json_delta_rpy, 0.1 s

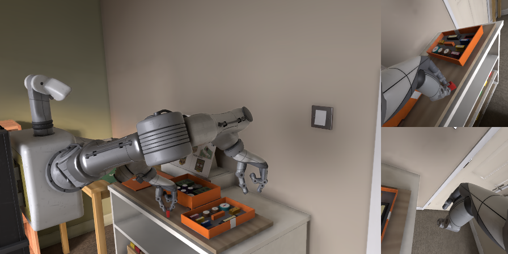R 549 -480 234, 0 0 -100, 87 -49 0, 16, tips 15 28 134, 16 74 135, 7 47 81, -11 44 71. L 463 -99 57, 0 0 -100, -88 48 0, 0, tips 17 -39 134, 17 -62 135, 7 -47 79, -11 -44 70. Base. Camera -212 -1167 665, 59 78 -21, 79 -61 -4

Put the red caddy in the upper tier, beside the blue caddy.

{"left": {"position": {"x": 1.3, "y": -4.9, "z": 11.5}, "rotation": {"roll": 0.0, "pitch": 0.0, "yaw": -1.5}, "middle": {"middle_x": 0.0, "middle_y": -0.1, "middle_z": -1.3}, "ring": {"ring_x": 0.0, "ring_y": 0.0, "ring_z": -1.6}}}
